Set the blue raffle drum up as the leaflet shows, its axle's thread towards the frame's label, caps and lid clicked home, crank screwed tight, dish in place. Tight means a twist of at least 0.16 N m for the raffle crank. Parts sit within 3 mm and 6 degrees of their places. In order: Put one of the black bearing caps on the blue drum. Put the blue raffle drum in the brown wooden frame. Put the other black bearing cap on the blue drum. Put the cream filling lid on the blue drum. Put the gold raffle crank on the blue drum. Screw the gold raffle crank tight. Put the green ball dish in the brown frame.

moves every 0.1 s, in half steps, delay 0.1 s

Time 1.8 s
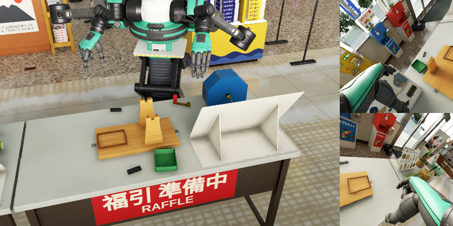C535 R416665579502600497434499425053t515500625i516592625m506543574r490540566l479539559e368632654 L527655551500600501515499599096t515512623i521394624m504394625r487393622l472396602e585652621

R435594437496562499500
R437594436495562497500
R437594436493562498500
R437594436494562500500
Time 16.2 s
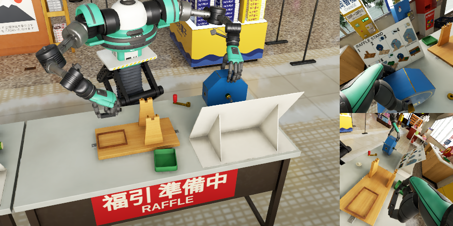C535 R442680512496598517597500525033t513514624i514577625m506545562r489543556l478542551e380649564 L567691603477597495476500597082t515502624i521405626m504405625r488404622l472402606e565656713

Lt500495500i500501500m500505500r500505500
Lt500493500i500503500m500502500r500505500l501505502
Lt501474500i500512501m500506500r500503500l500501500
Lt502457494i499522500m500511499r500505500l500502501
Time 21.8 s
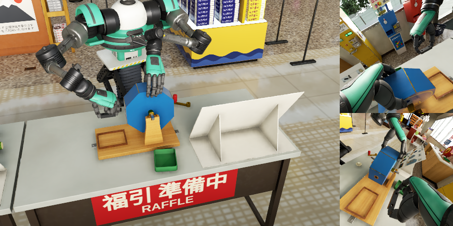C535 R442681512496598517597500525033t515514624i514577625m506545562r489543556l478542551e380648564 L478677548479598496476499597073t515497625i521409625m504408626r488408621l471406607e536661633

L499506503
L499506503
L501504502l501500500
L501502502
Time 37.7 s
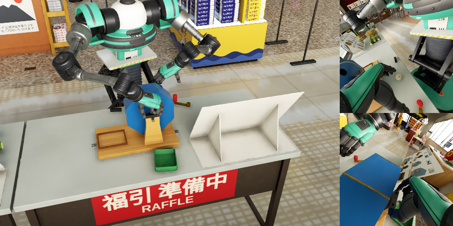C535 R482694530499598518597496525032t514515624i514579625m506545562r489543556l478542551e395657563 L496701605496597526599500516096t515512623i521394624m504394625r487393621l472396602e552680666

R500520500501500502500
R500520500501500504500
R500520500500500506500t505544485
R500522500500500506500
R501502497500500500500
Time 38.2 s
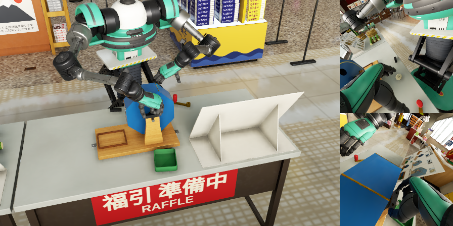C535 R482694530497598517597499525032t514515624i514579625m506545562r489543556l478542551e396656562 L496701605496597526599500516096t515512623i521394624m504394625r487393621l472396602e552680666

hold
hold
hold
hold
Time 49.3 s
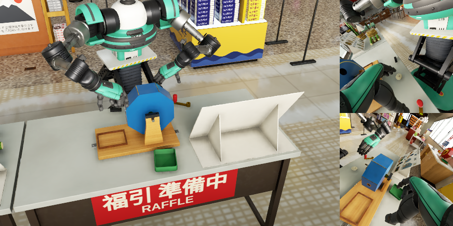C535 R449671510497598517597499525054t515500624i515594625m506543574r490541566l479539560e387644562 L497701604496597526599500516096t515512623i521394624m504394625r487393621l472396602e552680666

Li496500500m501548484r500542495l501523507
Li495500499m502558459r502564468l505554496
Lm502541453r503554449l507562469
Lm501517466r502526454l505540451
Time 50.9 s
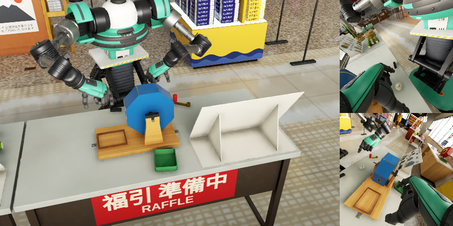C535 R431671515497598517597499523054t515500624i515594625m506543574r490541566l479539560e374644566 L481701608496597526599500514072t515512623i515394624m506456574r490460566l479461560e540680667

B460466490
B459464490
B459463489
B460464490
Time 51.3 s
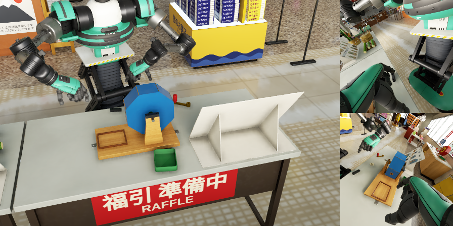C535 R406671522498598517598499520054t515500624i515594625m506543574r490541566l479539560e350644575 L458701613497597526599500511072t515512623i515394624m506456574r490460566l479461560e520680671

B462467490
B466470491
B471474492
B476478494
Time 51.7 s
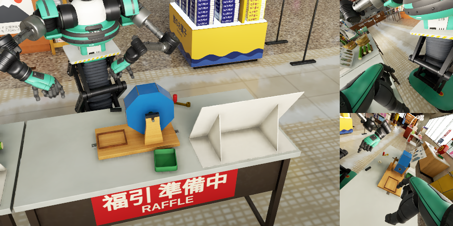C535 R382671529499598517598498517054t515500624i515594625m506543574r490541566l479539560e328644584 L437701619498597526600500508072t515512623i515394624m506456574r490460566l479461560e500680675

B483484496
B490490497
hold
hold
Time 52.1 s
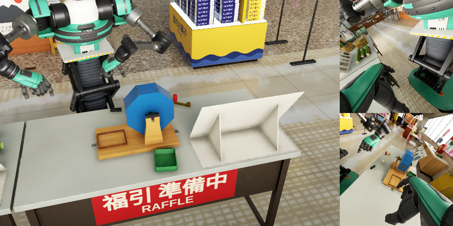C535 R372671532499598517599498516054t515500624i515594625m506543574r490541566l479539560e316644588 L428701621499597526600499507072t515512623i515394624m506456574r490460566l479461560e490680677

hold
hold
hold
hold
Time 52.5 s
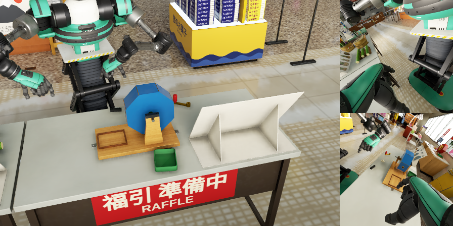C535 R372671532499598517599499516054t515500624i515594625m506543574r490541566l479539560e316644588 L429701621498597526600500507072t515512623i515394624m506456574r490460566l479461560e489680677

hold
hold
hold
hold
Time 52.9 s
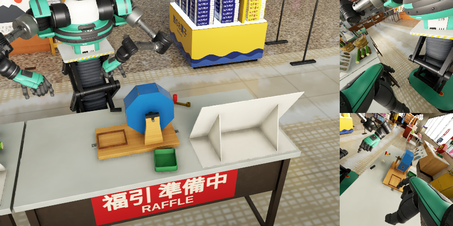C535 R372671531499598517599499516054t515500624i515594625m506543574r490541566l479539560e316644588 L429701621498597526600500507072t515512623i515394624m506456574r490460566l479461560e489680677

L503520476t500489502i500505502
L507544451i500510502
L511562431t500490501i500511501
L513568424t500493501i500503501
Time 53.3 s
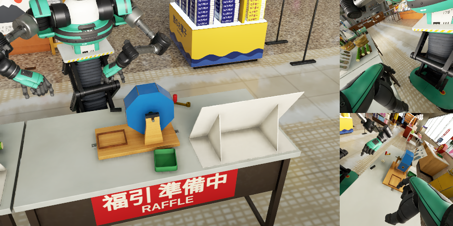C535 R372671532499598517599499516054t515500624i515594625m506543574r490541566l479539560e316644588 L430707615498596526600500507059t515503624i515402626m506456574r490460566l479461560e487681675

L513566429t500493501i500501501m500500497r500500497l500500498
L511558442t500498500i500502500m501500500r500500499l500501500
L506550460t500497500i500507500m500500499r500500499l500500499
L503544478m500500498r500499498l500500498
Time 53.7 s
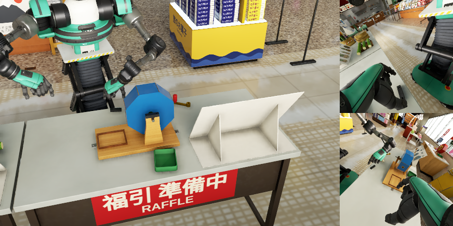C535 R372671531499598517599499516054t515500624i515594625m506543574r490541566l479539560e316644588 L432720601498596527600500507051t515497625i515406626m506457573r490460565l479461559e480682666

L501534491t500503499i500498499m500500501r500500501l500500501
L501526496i500497499m500500502
L499514498t500504500r500500502
L500506500r500500501
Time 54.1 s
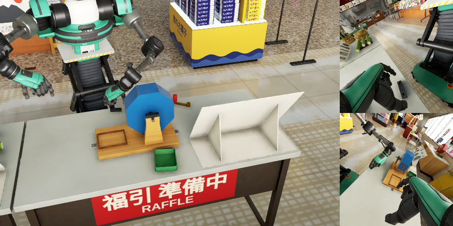C535 R372671532499598517599499516054t515500624i515594625m506543574r490541566l479539560e316644588 L432727599498596526600500507053t516500624i515406625m506457574r490460565l478461559e478683665

hold
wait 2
L499502503
L499508503
L499510503
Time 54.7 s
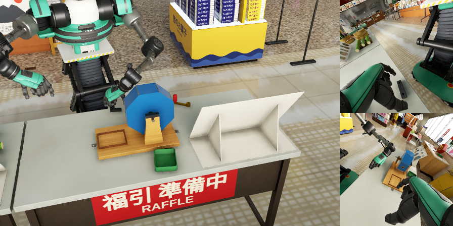C535 R372671531499598517599499516054t515500624i515594625m506543574r490541566l479539560e316644588 L432728599498597526600500507055t515501625i515406625m506456574r490460566l478461560e478683665

L499510503498502501500
L499510503
L499510503
L498510501
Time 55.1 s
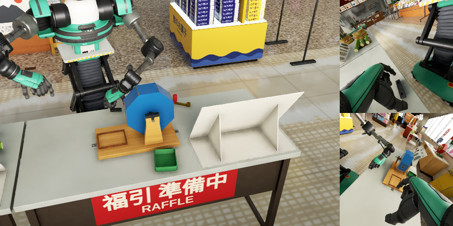C535 R372671532499598517599499516054t515500624i515594625m506543574r490541566l479539560e316644588 L432730600498597525600500506055t515501625i515406625m506456574r490460566l478461560e477684665

L500512500
L500512500
L500510500
L500510500
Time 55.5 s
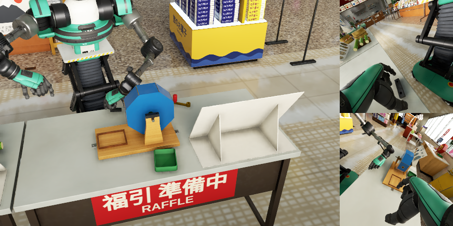C535 R372671531499598517599499516054t515500624i515594625m506543574r490541566l479539560e316644588 L432733600498597525600500506055t515501625i515406625m506456574r490460566l478461560e477684666

L500510500
L500510500
L500510500
L500512500
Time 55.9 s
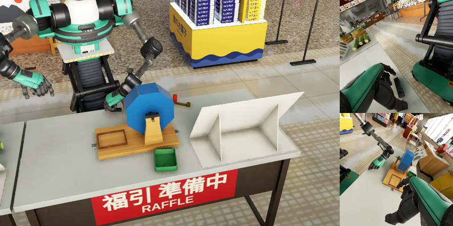C535 R372671532499598517599499516054t515500624i515594625m506543574r490541566l479539560e316644588 L432735599498597525600500506055t515501625i515406625m506456574r490460566l478461560e476685666

L500512500
L501498502t499499500
hold
hold
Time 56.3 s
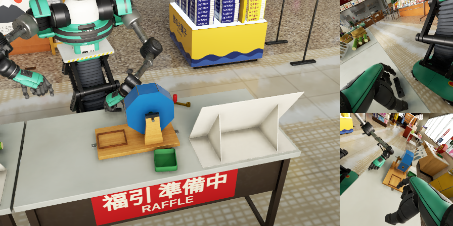C535 R372671532499598517599498516054t515500624i515594625m506543574r490541566l479539560e316644588 L432735600499597525600500506055t516501625i515406625m506456574r490460566l478461560e476685665

hold
hold
hold
L500500500503500501500t500496500i500507500
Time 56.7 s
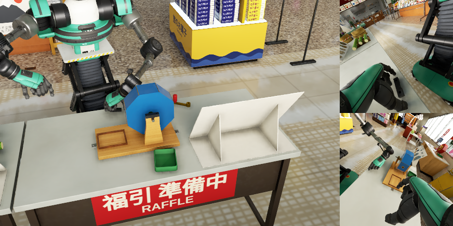C535 R372671532499598517599498516054t515500624i515594625m506543574r490541566l479539560e316644588 L432735600498597525600500506054t515501625i515406625m506456574r490460566l478461560e476685666

L497500499
Li500506500
L500500500t500496500i500506500
Lt500496500i500506500
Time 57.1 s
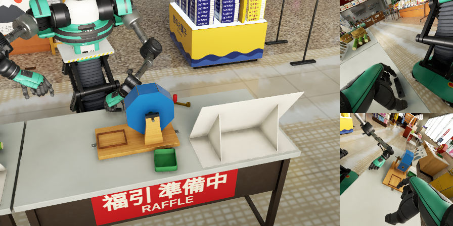C535 R372671531499598517599499516054t515500624i515594625m506543574r490541566l479539560e316644588 L432735599498596526600500506048t516498624i515413625m506456574r490460566l478461560e475685665

Lt500495500i500506500
Li500506500
Lt500495500i500505500
Lt499495500i500505500
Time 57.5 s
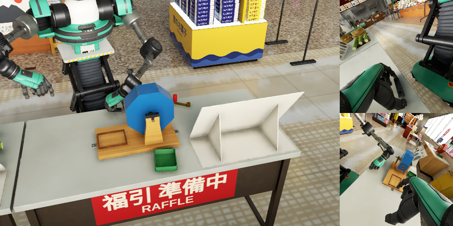C535 R372671532499598517599499516054t515500624i515594625m506543574r490541566l479539560e316644588 L432735599498596526600500506041t516495624i515420625m506456574r490460566l478461560e475685665

Li500505500
Lt499495500i500504500
Lt500499500i500501500
Lt501482499i502516497m500500498r500500498l501499498
Lt502465494i504532491m500500497r500500497
Lt504453487i506541483l501500497
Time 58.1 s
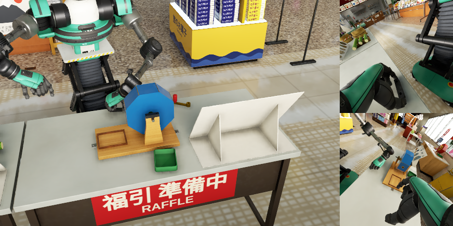C535 R372671532499598517599499516054t515500624i515594625m506543574r490541566l479539560e316644588 L432735599498596526600500506036t516492624i515425625m506456574r490460566l478461560e475685665

Lt503453487m500500497r500500497l501500497
Lt504452485i506542482m500500497r500500497
Lm500500497l500500498
L500494500500498500500m500500497r500500497l500500498
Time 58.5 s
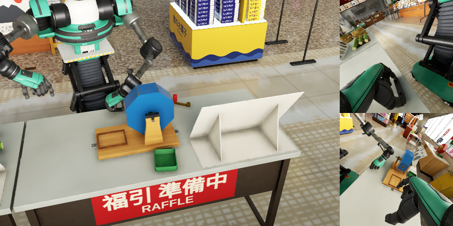C535 R372671532499598517599499516054t515500624i515594625m506543574r490541566l479539560e316644588 L432735599498596526600500506034t516490625i514426625m506456570r490460562l479461556e475685665

L501464497503490495500t503454486m500500497l500500498
L504434494505480490500t502456486i508545481m500500497r500499497l500499498
L510432491509464482500
L515446487515448474500m500500497r500499498l500499498
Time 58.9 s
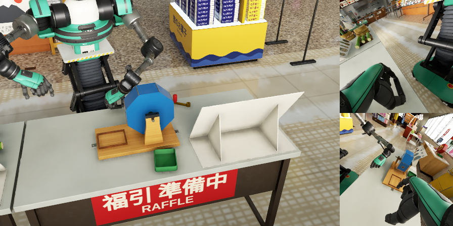C535 R372671531499598517599498516054t515500624i515594625m506543574r490541566l479539560e316644588 L432728599500596528599496513032t516488624i514424625m506456566r490460559l479460554e477683665

L518456484517440469500
L517456482517440469500
L515456482517440469500m500499499r499499499l500499499
L518456484515438470500
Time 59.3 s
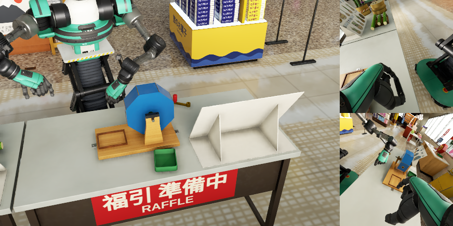C535 R372671532499598517599499516054t515500624i515594625m506543574r490541566l479539560e316644588 L436718596506592540584474548032t515488624i515424625m506456564r490459557l478459552e481679664

L518458484515438470500
L518458484517440469500r500498499
L518458484517440469500
L520456483517440467500
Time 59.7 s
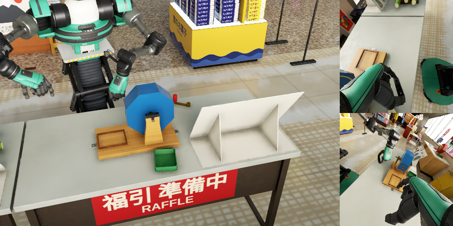C535 R372671532499598517599499516054t515500624i515594625m506543574r490541566l479539560e316644588 L440709593505585553548451573033t515488624i515424625m506455563r490458556l478458551e481673660

L520458483517440467500e495448464
L518456484515440470500e502430466
L521456487504438473500e518424484
L522456489491436478500e528438502
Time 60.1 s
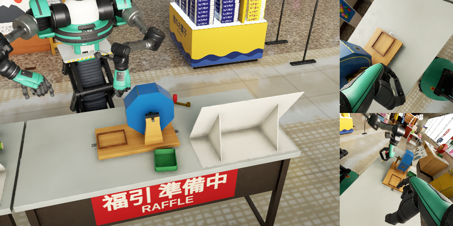C535 R372671531499598517599499516054t515500624i515594625m506543574r490541566l479539560e316645588 L443700590498577564501436577033t515488624i515424625m506455563r490457556l478458551e480663653

L520458491481436481500e532452513
L521460493475438483500e531462517
L523464493474438483500e527472519
L527472493474438483500
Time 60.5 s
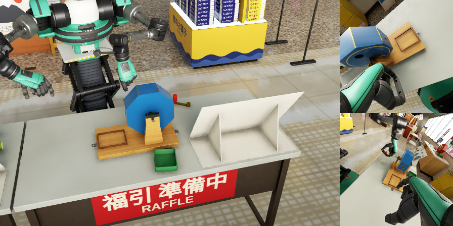C535 R372671532499598517599499516054t515500624i515594625m506543574r490541566l479539560e316644588 L447692587483585550457448574033t515488624i515424625m506455563r490457556l478458551e486652655

L534482493473438481500e520484517
L538490494473438481500e520478517
L541494495473436481500e515480514
L541494495474436483500e511476509
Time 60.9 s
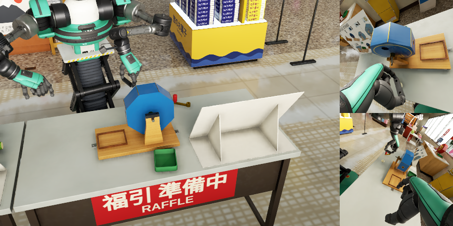C535 R372671531499598517599498516054t515500624i515594625m506543574r490541566l479539560e316644588 L454688585478595523422469555033t515488624i515424625m506455563r490457556l478458551e491648659

L538496494474438483500e504466501
L538498494473438481500e501458497
L537494492473438481500e496450493
L537496492474438483500e490460489
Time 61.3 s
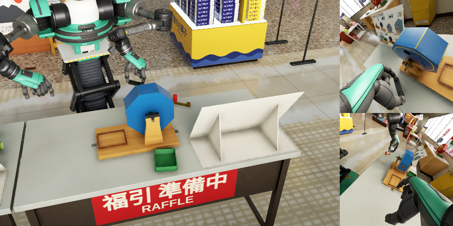C535 R372671532499598517599499516054t515500624i515594625m506543574r490541566l479539560e316644588 L463688582487599496402488518033t515488624i515424625m506455563r490457556l478458551e492642660

L534500487476444485500e481482479
L529504480481454485500
L520510477489472491500
L512512477495488497500
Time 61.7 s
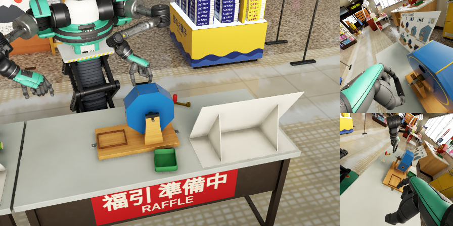C535 R372671532499598517599499516054t515500624i515594625m506543574r490541566l479539560e316644588 L470687579504597477402499480033t515488624i515424625m506455563r490457556l478458551e489637656

L506508486
hold
hold
hold
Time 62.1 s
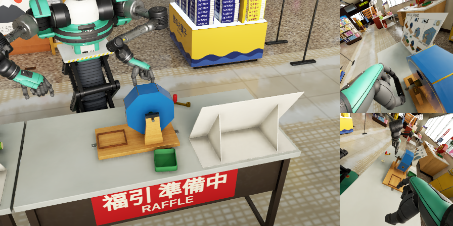C535 R372671531499598517599499516054t515500624i515594625m506543574r490541566l479539560e316644588 L472689575507597475403500475033t515488624i515424625m506455563r490457556l478458551e487638654

L505502482
L509506461500498500500
L509508455500496500500
L506506460
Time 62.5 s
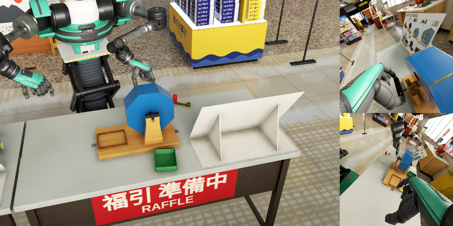C535 R372671532499598517599499516054t515500624i515594625m506543574r490541566l479539560e316644588 L473690572507597475403500474033t515488624i515424625m506455563r490457556l478458551e485639652

L504510473498498501500
L504514486
L501514496
L502510499
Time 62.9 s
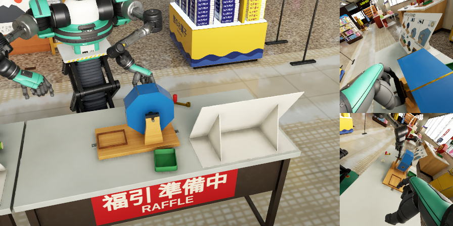C535 R372671531499598517599499516054t515500624i515594625m506543574r490541566l479539560e316644588 L474692566507597475404499473033t515488624i515424625m506455563r490457556l478458551e480640648

L500508500
L500506500
L498508501
L500510500
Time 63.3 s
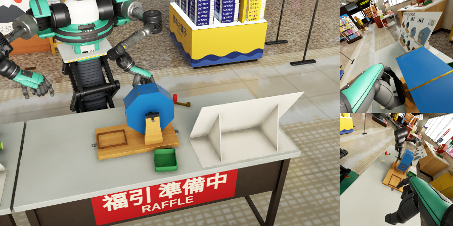C535 R372671532499598517599498516054t515500624i515594625m506543574r490541566l479539560e316644588 L474694565507596475404500472033t515488624i515424625m506455563r490457556l478458551e480641648

L500510500
hold
hold
hold
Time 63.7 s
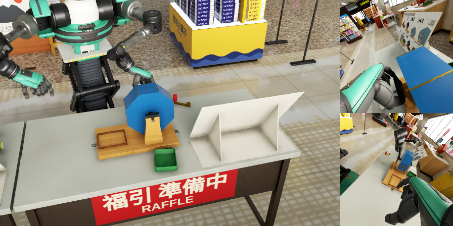C535 R372671532499598517599498516054t515500624i515594625m506543574r490541566l479539560e316644588 L474694566507596474404500472033t515487624i515424625m506455563r490457556l478458551e480641648

hold
L500508500
L500506500
hold
L501504502
L503502501
